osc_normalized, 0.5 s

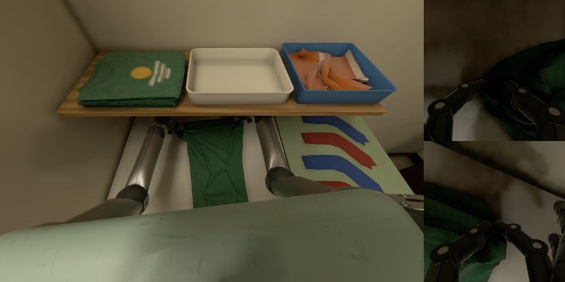R 699 -244 798, 46 8 -88, 35 -93 10, 0, tips 0 -11 145, 23 77 145, 0 6 147, -23 77 145. L 687 152 769, 47 -8 -88, -23 -97 -4, 18, tips 0 19 144, 23 -102 129, 0 -16 146, -23 -103 129. Base. Head -6 59. Camera 122 -8 1511, 51 -6 -86, -11 -99 0

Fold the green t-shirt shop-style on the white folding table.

[0.000, 0.000, 0.000, 0.000, 0.000, 0.000, 1.00, 0.000, 0.000, 0.000, 0.000, 0.000, 0.000, 0.000, 0.000, 0.000, 0.000, 0.000, 0.000, -0.001, -0.013, 0.004, 0.068, -0.019, -0.003, 0.91, 0.000, -0.025, 0.000, 0.000, 0.000, 0.000, 0.000, 0.034, 0.001, 0.000, 0.000, 0.000, 0.000, 0.000, 0.000, 0.000, 0.000]
